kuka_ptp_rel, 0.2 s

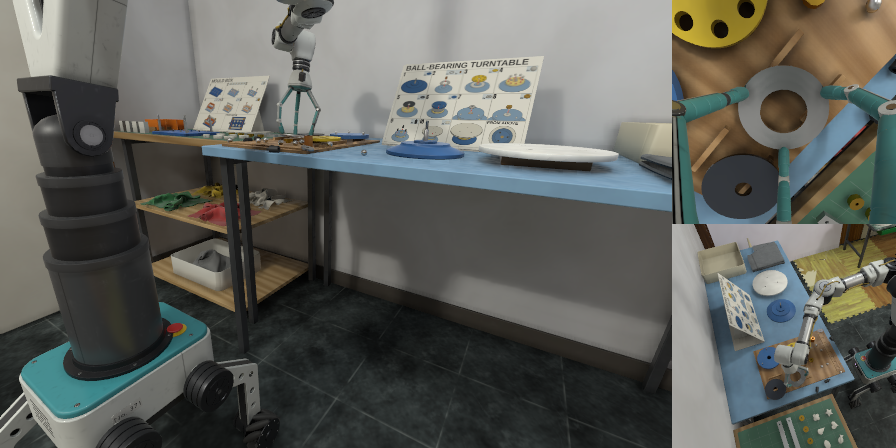R joints 100 1 -100 57 105 -88 -47, 688 52 811, -15 0 -99, -20 98 3, 98, tips 0 -54 199, 49 28 199, -49 28 199. Torso joints 247. Base. Camera -245 -678 879, 81 49 -33, 52 -85 2

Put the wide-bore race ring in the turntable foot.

PTP_REL {A1 0.16, A2 -0.03, A3 0.10, A4 -0.10, A5 0.08, A6 -0.20, A7 -0.05}
GRIP(83.3)
SET_thumb({thumb_x 0.0, thumb_y 12.5, thumb_z -1.3})
SET_index({index_x -14.5, index_y -7.9, index_z -1.9})
SET_middle({middle_x 14.3, middle_y -8.7, middle_z -1.9})
